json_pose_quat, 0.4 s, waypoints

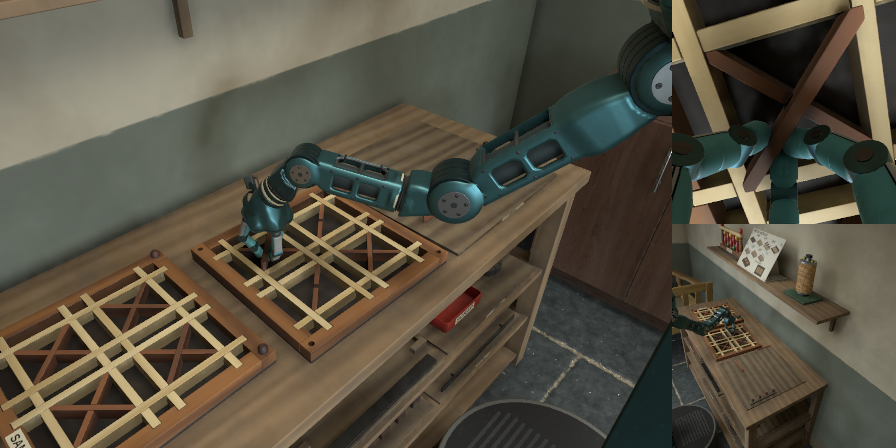R 596 316 48, 14 -4 -99, -72 -69 -7, 6, tips 0 -18 153, 7 4 151, -7 4 152. Base. Camera -98 803 745, 57 -56 -60, -70 -71 0
{"arm": {"position": [0.596, 0.316, 0.048], "rotation": [0.007, -0.918, 0.391, -0.070], "gripper": 0.006, "thumb": [0.000, -0.018, 0.153], "index": [0.007, 0.004, 0.151], "middle": [-0.007, 0.004, 0.152]}, "base": [0.000, 0.000, 0.000]}

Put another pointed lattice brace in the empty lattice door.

{"arm": {"position": [0.596, 0.316, 0.043], "gripper": 0.000, "thumb": [0.000, -0.010, 0.149], "index": [0.003, 0.002, 0.149], "middle": [-0.002, 0.002, 0.149]}}
